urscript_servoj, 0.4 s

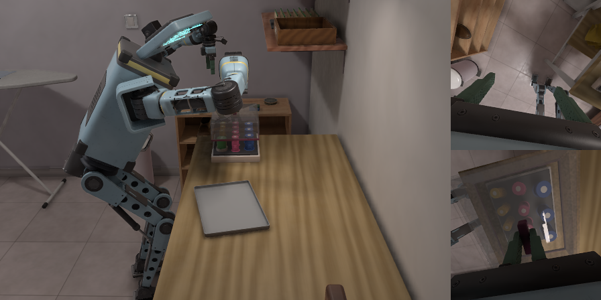R joints 132 38 -82 114 103 -99 2, 443 -146 194, 0 0 -100, 97 -25 0, 15. L joints 136 66 -78 113 -74 110 -130, 437 345 245, 1 0 -100, 0 -100 0, 110. Torso joints 340. Base. Camera 37 -1865 828, 19 89 -42, 98 -22 -3
servoj([2.3062, 0.6703, -1.4389, 1.9964, 1.8023, -1.7302, 0.0356]) # right
rq_move(219) # right
servoj([2.3768, 1.1588, -1.3653, 1.9690, -1.2984, 1.9187, -2.2723]) # left
rq_move(0) # left
set_torso([0.340])
set_base([0.000, 0.000, 0.0000])

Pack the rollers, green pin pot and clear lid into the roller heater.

servoj([2.2151, 0.6848, -1.4813, 2.0389, 1.6976, -1.6665, 0.0448]) # right
rq_move(254) # right
servoj([2.3767, 1.1599, -1.3651, 1.9698, -1.2983, 1.9186, -2.2726]) # left
set_base([0.000, 0.000, -0.0001])
